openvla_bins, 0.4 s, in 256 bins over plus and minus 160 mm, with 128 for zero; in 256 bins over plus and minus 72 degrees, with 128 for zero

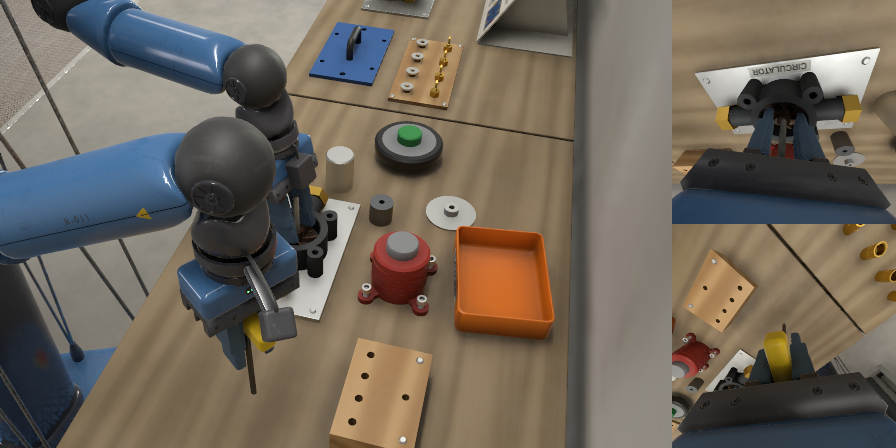R -86 117 670, -1 72 70, -79 42 -45, 22. L -55 1 944, 18 79 58, 55 -57 61, 30. Base. Camera 711, 2 -72 -70

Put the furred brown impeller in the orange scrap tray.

128 128 128 128 128 128 0 127 129 128 127 128 128 0 128 128 128
